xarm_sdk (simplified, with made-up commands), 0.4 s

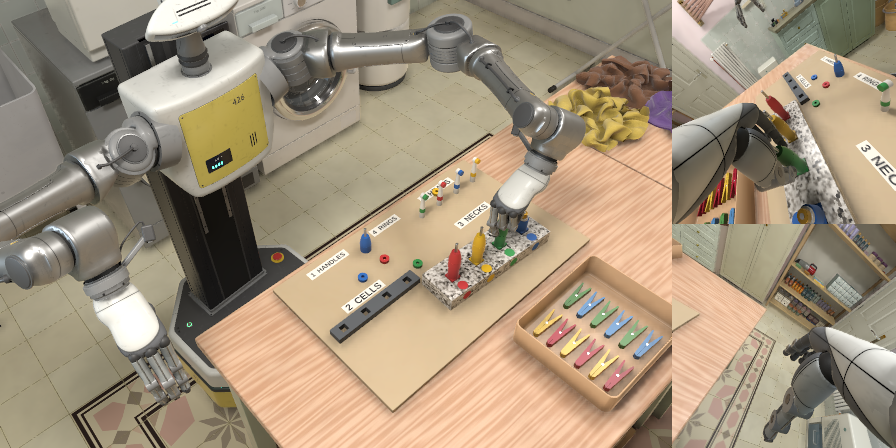R 553 -452 250, 0 0 -100, 98 -17 0, 104, tips 9 -10 133, 25 112 135, 7 113 135, -11 113 131. L 719 257 109, -1 1 -100, 3 100 1, 17, tips 15 -28 134, 17 -74 135, 7 -48 68, -11 -46 60. Base. Camera 1128 -572 1076, -51 45 -73, 70 71 -6
right.set_servo_cartesian([553.1, -452.4, 250.1, -179.9, -0.2, 80.0])
right.set_gripper_position(850)
right.move_thumb(8.8, -10.0, 133.1)
right.move_index(24.9, 112.3, 134.9)
right.move_middle(6.5, 112.7, 135.3)
right.move_ring(-11.4, 113.1, 131.3)
left.set_servo_cartesian([718.7, 256.6, 109.2, 179.2, -0.7, 178.1])
left.set_gripper_position(136)
left.move_thumb(14.9, -28.4, 133.8)
left.move_index(16.6, -73.9, 135.2)
left.move_middle(7.1, -48.4, 68.1)
left.move_ring(-11.0, -46.2, 60.5)
base.move(0.0, 0.0, 0.0)

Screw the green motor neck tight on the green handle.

right.set_servo_cartesian([553.0, -453.2, 249.4, -179.8, -0.2, 80.0])
left.set_servo_cartesian([718.5, 256.6, 110.5, 179.8, 0.2, 223.5])
left.set_gripper_position(145)
left.move_thumb(15.2, -26.9, 133.7)
left.move_index(16.6, -74.6, 135.1)
left.move_middle(7.1, -47.4, 72.1)
left.move_ring(-11.0, -45.2, 63.5)
base.move(-0.1, 0.0, 0.0)
